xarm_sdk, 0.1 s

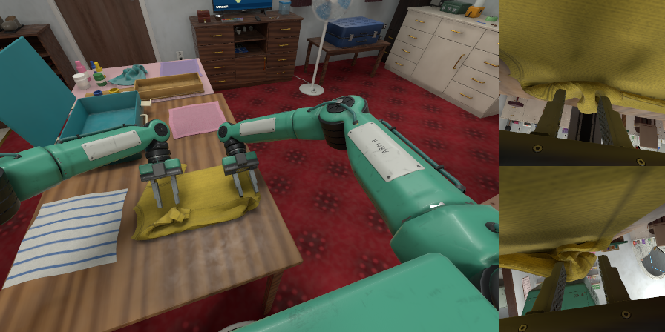R 520 -146 39, -92 0 -40, 1 -100 0, 38. L 553 92 41, -75 1 -66, -1 -100 -1, 38. Base. Head -18 46. Camera 134 -25 570, 66 -21 -72, -31 -95 0
right.set_servo_cartesian([519.9, -146.1, 38.5, -179.5, 66.6, 0.8])
right.set_gripper_position(297)
left.set_servo_cartesian([552.8, 92.0, 41.5, -179.1, 48.7, 0.3])
left.set_gripper_position(295)
base.move(0.0, 0.0, 0.0)
head.move(-17.8, 45.7)

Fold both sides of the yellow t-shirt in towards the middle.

right.set_servo_cartesian([532.3, -145.8, 45.4, -179.5, 61.9, 0.8])
left.set_servo_cartesian([564.8, 91.3, 47.1, -179.3, 45.1, 0.1])
base.move(-0.1, 0.2, 0.0)
